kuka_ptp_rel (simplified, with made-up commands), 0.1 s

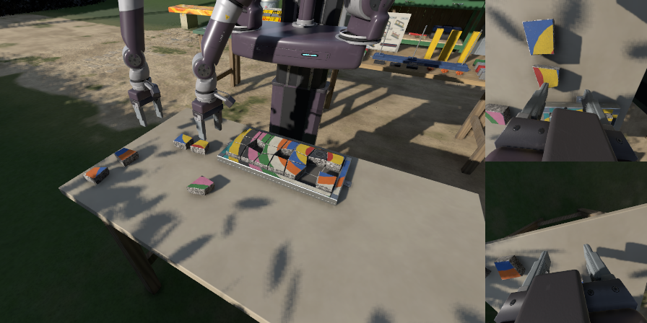R joints 43 50 29 88 0 13 56, 340 -449 870, 0 0 -100, -99 15 0, 67. L joints -56 64 18 69 1 29 -49, 321 -202 866, 0 -1 -100, -96 26 0, 67. Torso joints 827. Base. Camera 919 199 1322, -69 -32 -64, -41 91 -1

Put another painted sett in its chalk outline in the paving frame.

R: PTP_REL {A1 -0.06, A2 -0.09, A3 0.04, A4 0.10, A5 -0.08, A6 -0.08, A7 0.14}
L: PTP_REL {A1 0.04, A2 -0.10, A3 0.07, A4 0.13, A5 0.04, A6 -0.12, A7 -0.07}
SET_base({forward -1.9, left -25.3, turn_left 1.94})
